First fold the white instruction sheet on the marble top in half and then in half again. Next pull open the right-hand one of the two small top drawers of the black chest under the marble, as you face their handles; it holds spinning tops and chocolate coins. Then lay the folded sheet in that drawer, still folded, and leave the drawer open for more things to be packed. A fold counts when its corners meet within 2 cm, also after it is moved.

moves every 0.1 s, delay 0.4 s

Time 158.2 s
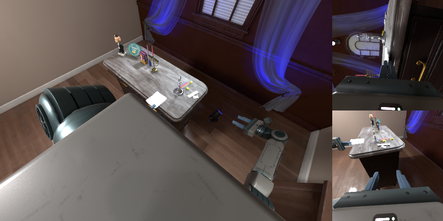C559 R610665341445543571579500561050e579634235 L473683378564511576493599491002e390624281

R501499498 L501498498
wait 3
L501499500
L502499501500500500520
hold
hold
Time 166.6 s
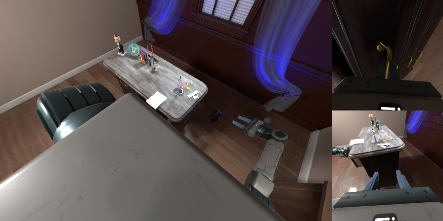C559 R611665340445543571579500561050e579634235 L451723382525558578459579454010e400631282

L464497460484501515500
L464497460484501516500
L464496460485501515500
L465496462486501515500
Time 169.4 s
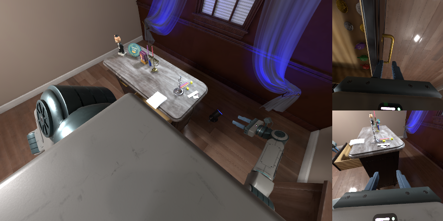C559 R611665341445543571579500561050e579634236 L423704351474593526434503425024e375609288

L543480506505489480509
L542482506505489480500
L541484506506489481500
L536487507509492483500
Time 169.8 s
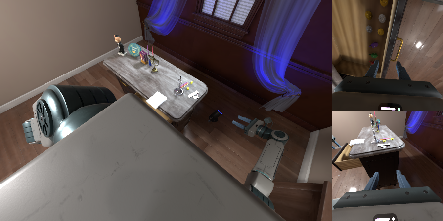C559 R611665341445543571579500561050e579634235 L434693354485595528442514420050e372603296

L531489507514496486500
L527491508519498489500
L523493508521499491500
L521495508522500492500
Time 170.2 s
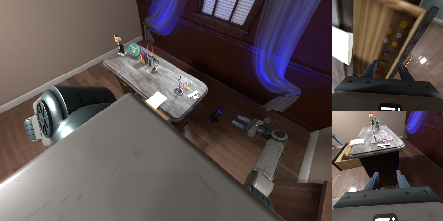C559 R611665341445543571579500561050e579634235 L448687357502594533458531415059e373604298

L519496508522500492500
L516497508522500492500
L514497508521501492500
L511498507519504492500
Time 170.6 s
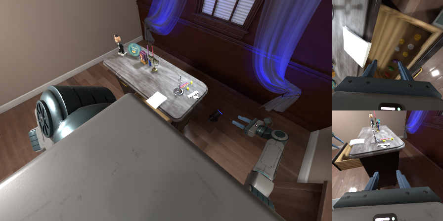C559 R611665341445543571579500561050e579634235 L458684360514585550468552421059e376610288

L508498506517507491500
L505499505515510491500
L503500504513511492500
L501500503512510493500
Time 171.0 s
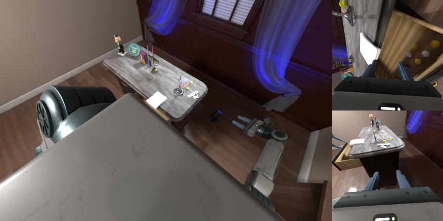C559 R611665341445543571579500561050e579634236 L464683364521569570473573437059e383617274

L500500503511509494500
L499500502510509494500
L499500502509509494500
L498500502509508494500
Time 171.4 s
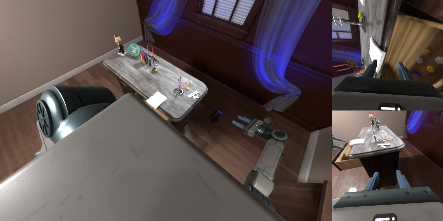C559 R611665341445543571579500561050e579634236 L466683366534552579476585454059e384617271

L498500503510508494500
L498500503511509493500
L498500503512511492500
L499500501510510493500
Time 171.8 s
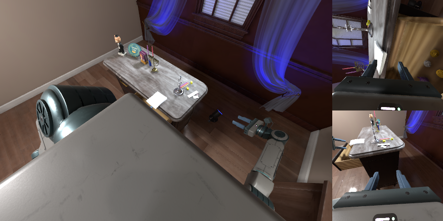C559 R611665341445543571579500561050e579634236 L466684367545539580478592467059e382616272

hold
hold
hold
hold
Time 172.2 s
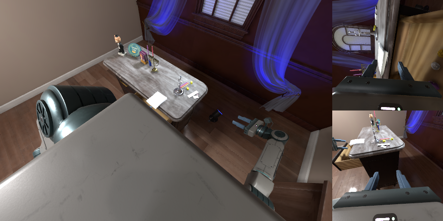C559 R611665341445543571579500561050e579634236 L465684369554528579482596479059e383617274

hold
L503496502501501498500
L506493506502501496500
L509491509503502495500
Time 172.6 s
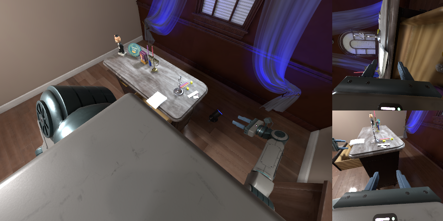C559 R611665341445543571579500561050e579634235 L465685369561520577485598487059e383617275

L510491510503502495500
L512492512503502496500
L513493514502501497500
L515495515
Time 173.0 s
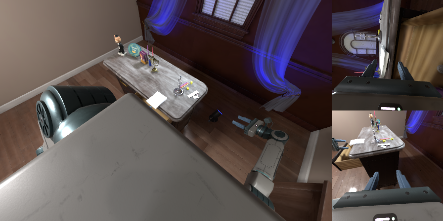C559 R611665341445543571579500561050e579634236 L466684370561518577487598487059e384618276

L516496516500500499488
L511499511500500500500
L506500506500500500476
hold
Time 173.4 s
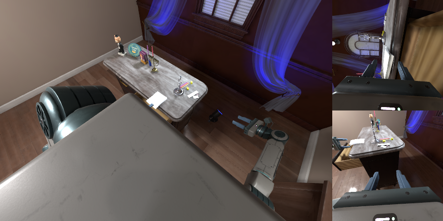C559 R611665341445543571579500561050e579634236 L470682374564512576492599491059e386620278

L500501499500500500486
L500501498
L500502498
hold
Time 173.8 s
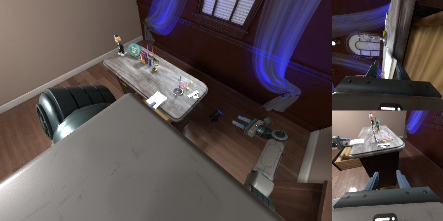C559 R611665341445543571579500561050e579634235 L474681379564512576493599491036e389623281

hold
hold
L500498499500500500478
hold
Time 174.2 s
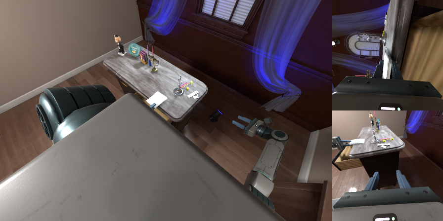C559 R611665341445543571579500561050e579634235 L474682379564512576493599491022e390624281

hold
hold
hold
hold
hold
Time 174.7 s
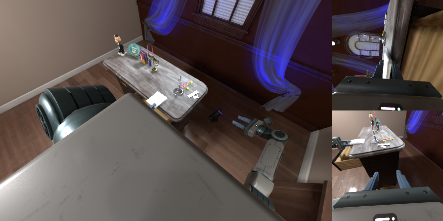C559 R611665341445543571579500561050e579634235 L474682379564512576493599491019e390624281

hold
L498489496
L495479494
L493472491499499501500
L491472488498497502500
L491476487496495503500
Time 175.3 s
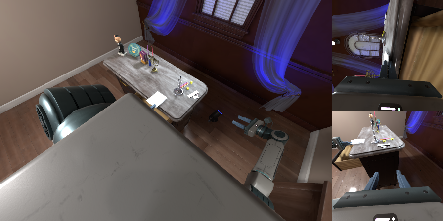C559 R611665341445543571579500561050e579634235 L474682379564512576493599491002e390624281

L492481486494493504500
L493485486493493504500
L493488486492492505500
L492489485491492505500
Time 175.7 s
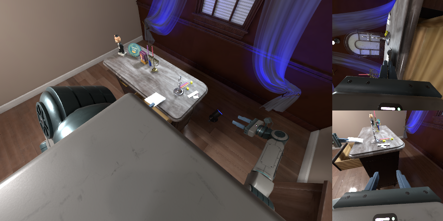C559 R611665341445543571579500561050e579634235 L472675376563513576492599489002e384618281

L491488484490491506500
L489487482489490507500
L488487480488489508500
L488488479486489508500
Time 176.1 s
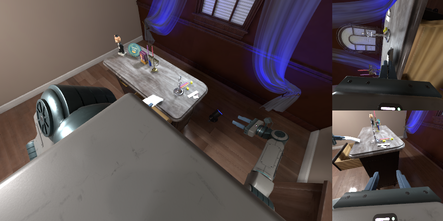C559 R611665341445543571579500561050e579634236 L469669372555524580488597480002e378612279

L488489478485490509500
L489491480484492509500
L491494483483495509500
L493496485481499509500
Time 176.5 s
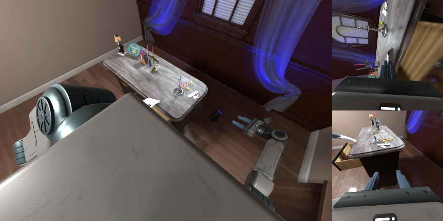C559 R611665341445543571579500561050e579634235 L465665366543538582484593466002e373606277

L494498487481501509500
L495499488480502509500
L495501489480502508500
L496504490481503508500
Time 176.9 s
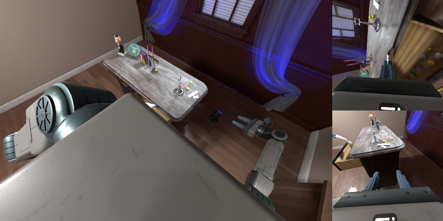C559 R611665341445543571579500561050e579634236 L462662360531557577479583448002e369601280

L496508492481504509500
L496514494481505509500
L497519496482505509500
L498526498484505508500
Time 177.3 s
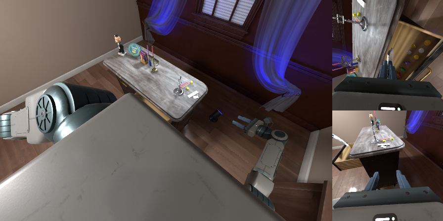C559 R611665341445543571579500561050e579634235 L460663356526575561470566431002e365592296

L500531501486505507500
L501537503491505505500
L503542506495504502500
L505545508501503499500
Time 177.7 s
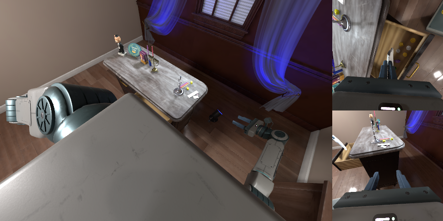C559 R611665341445543571579500561050e579634235 L459668355520589542460546421002e366587309

L507546510506502497500
L510544512511501494500
L513540514515500492500
L515536515516500490500
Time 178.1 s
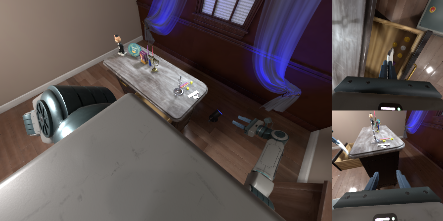C559 R611665341445543571579500561050e579634235 L459681357518593531454536419002e371600303

L516533516517500490500
L517529518516500491500
L518525519515500492500
L518522518513500493500
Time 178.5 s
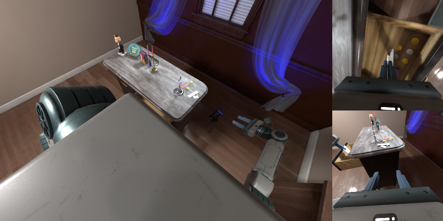C559 R611665341445543571579500561050e579634235 L462695361523589540455546423002e381615289

L516520516511500493500
L515519514509500495500
L513517512507500496500
L512516511505500497500
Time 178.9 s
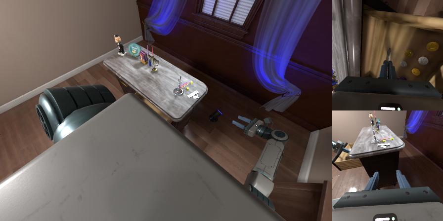C559 R611665341445543571579500561050e579634236 L469707368533576557462566435002e391625280

L511515510504500497500
L507510507503500498500
hold
hold
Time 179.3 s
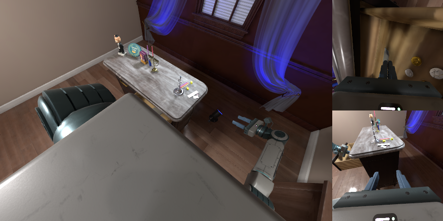C559 R611665341445543571579500561050e579634235 L473714373537567564466574442002e400631279

hold
hold
L500499499500500500528
hold
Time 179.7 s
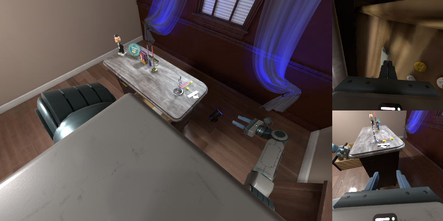C559 R611665341445543571579500561050e579634235 L476717376538565566467576444002e406634279

hold
hold
hold
hold
L499502499498500501500
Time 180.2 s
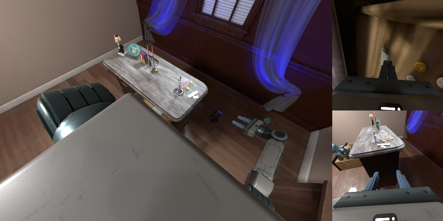C559 R611665341445543571579500561050e579634235 L476717376538564566467576444002e406634280

L497509497494500503500
L494513495490500506500
L491513491486500508500
L489507487483500510500
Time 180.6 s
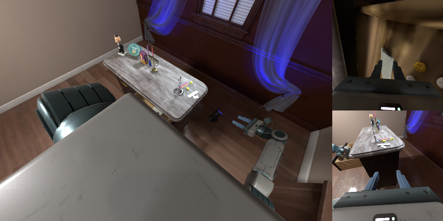C559 R611665341445543571579500561050e579634235 L476717376538564566467576444030e406635280

L487501484482501510500
L486495482482501511500
L485490482482501511500
L485481482484500510500
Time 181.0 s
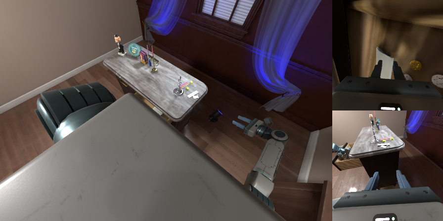C559 R611665341445543571579500561050e579634235 L474721375534573560464569437030e406635281

L486472484487500508500
L487463485490500506500
L488457486492500504500
L489452487494500503500
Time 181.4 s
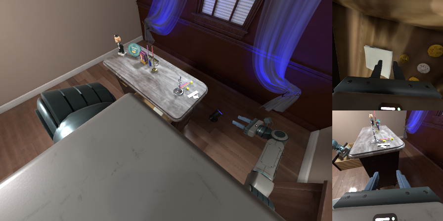C559 R611665341445543571579500561050e579634235 L470721369525587543456549425030e403633285

L490449488496500502500
L492445490499500501500
L493441492502500499500
L494438493504500498500
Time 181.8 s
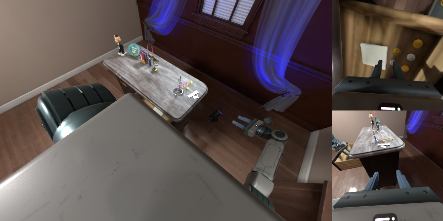C559 R611665341445543571579500561050e579634235 L465710364518594530453535419030e394627288

L495437494505500497500
L497448495504500497500
L499468496
hold
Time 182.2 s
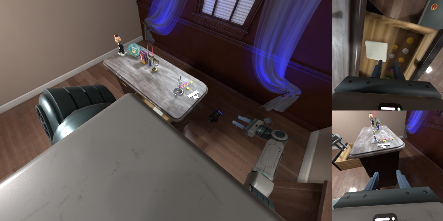C559 R611665341445543571579500561050e579634235 L462695361516595528452532418030e382615296

L501495499
hold
L500498499
hold
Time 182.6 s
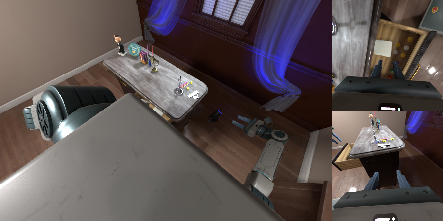C559 R611665341445543571579500561050e579634235 L461676360519593532453537420030e371596309

hold
hold
hold
hold
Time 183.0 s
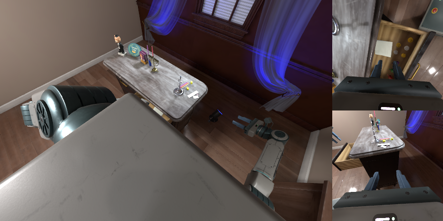C559 R611665341445543571579500561050e579634235 L461674359519593533453538420030e370595310

hold
hold
hold
hold
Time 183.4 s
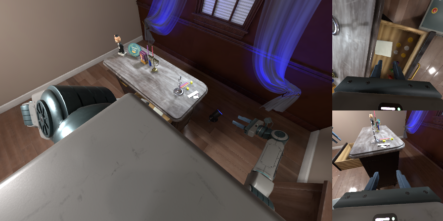C559 R611665341445543571579500561050e579634235 L461674359519593532453538420030e370595310

hold
hold
hold
hold
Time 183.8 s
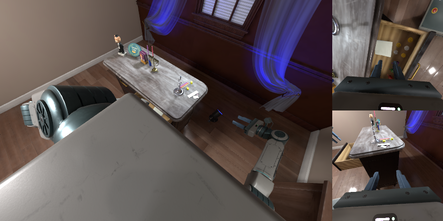C559 R611665341445543571579500561050e579634235 L461674359519593532453538420030e370595310

done
